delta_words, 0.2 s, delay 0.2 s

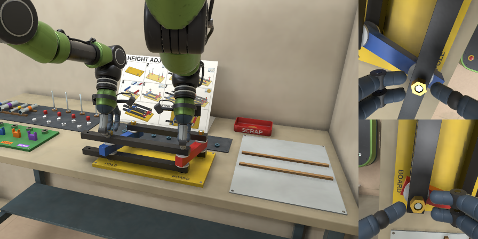R 20 398 779, 0 100 8, 6 -8 100, 28, tips 0 -23 129, 12 22 131, -12 22 130. L -210 398 850, 0 100 9, -8 9 -99, 28, tips 0 23 129, 12 -22 131, -12 -22 130. Base. Camera 496, 1 38 93, 100 -2 0

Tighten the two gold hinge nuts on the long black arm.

R up 1 near 1 ccw 52 tipright 1 open 1t500500500i500500500m500501500 L up 1 near 2 tipnear 1 ccw 52 tipright 1 close 1t500500500i500500500m500500500 B500500500
